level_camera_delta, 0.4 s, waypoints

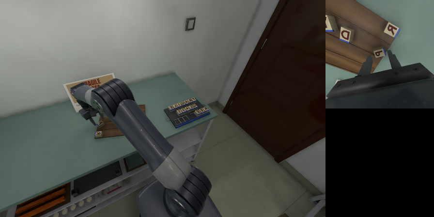R -388 610 475, 0 100 0, -60 0 -80, 46. Base. Head -26 47. Camera 1522, 0 73 69, 100 0 0

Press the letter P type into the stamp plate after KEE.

R500527498 B500500500 E501500
